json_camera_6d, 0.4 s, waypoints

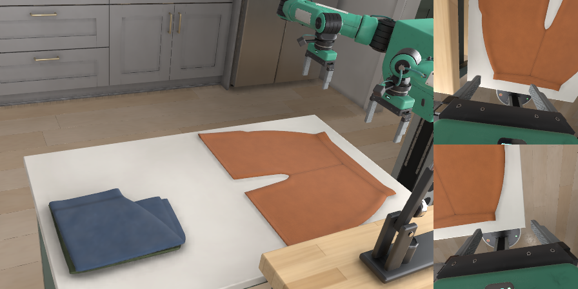R 361 -242 1743, -12 84 53, -46 -52 72, 110. L 493 -48 1410, -12 84 53, -46 -52 72, 110. Base. Camera 885, 12 -84 -53
{"right": {"position": [0.361, -0.242, 1.743], "rotation": [-0.882, 0.155, -0.445, -0.456, -0.519, 0.723], "gripper": 0.110}, "left": {"position": [0.493, -0.048, 1.410], "rotation": [-0.881, 0.156, -0.446, -0.457, -0.519, 0.722], "gripper": 0.110}, "base": [0.000, 0.000, 0.000]}

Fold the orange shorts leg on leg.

{"right": {"position": [0.361, -0.242, 1.743], "rotation": [-0.882, 0.155, -0.445, -0.456, -0.519, 0.723], "gripper": 0.110}, "left": {"position": [0.493, -0.048, 1.410], "rotation": [-0.881, 0.157, -0.446, -0.457, -0.519, 0.722], "gripper": 0.110}, "base": [-0.011, -0.103, 0.022]}
